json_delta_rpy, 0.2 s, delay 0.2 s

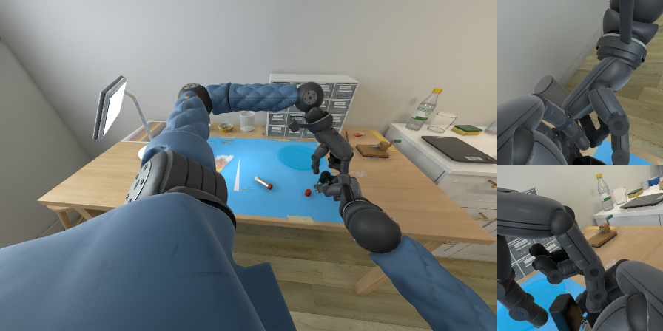R 477 351 114, -15 83 -54, 98 18 0, 23, tips 16 28 123, 25 67 125, 6 67 125, -13 42 56. L 482 357 150, 0 0 -100, -60 80 0, 24, tips 17 -18 123, 26 -74 125, 6 -44 75, -13 -40 67. Camera 152 84 472, 24 74 -62, 95 -31 0

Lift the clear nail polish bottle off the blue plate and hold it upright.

{"right": {"position": {"x": -0.6, "y": -0.2, "z": 0.5}, "grip": 0.09, "ring": {"ring_x": -0.2, "ring_y": 1.4, "ring_z": -0.6}}, "left": {"position": {"x": -0.8, "y": -1.9, "z": 0.1}, "rotation": {"roll": 0.0, "pitch": 0.1, "yaw": -19.4}}}
